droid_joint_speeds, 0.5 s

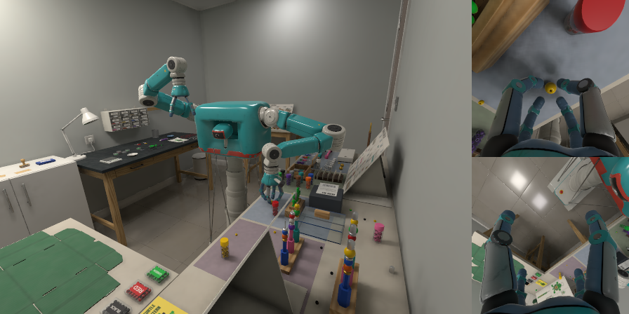R joints 107 36 -50 96 115 -114 2, 349 -60 398, 0 0 -100, 0 100 0, 126, tips 0 -73 123, 72 0 123, 0 72 123, -72 0 123. L joints 16 78 -30 129 -108 84 55, 312 383 26, 0 -1 -100, 99 11 0, 32, tips 0 23 123, 23 0 123, 0 -23 123, -23 0 123. Torso joints 423. Base. Camera 1127 738 496, -80 -52 -29, -53 85 -5

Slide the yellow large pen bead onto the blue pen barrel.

[0.00, 0.00, 0.00, 0.00, 0.00, 0.00, 0.00, 0.00, 0.000, 0.000, 0.000, 0.000, 0.000, 0.000, 0.000, 0.000, 0.000, 0.000, 0.000, 0.000, -0.02, -0.05, -0.05, -0.05, -0.08, -0.03, -0.02, 0.75, 0.000, 0.000, 0.000, 0.000, 0.000, 0.000, 0.000, 0.000, 0.000, 0.000, 0.000, 0.000, 0.000, 0.000, 0.000, 0.000]
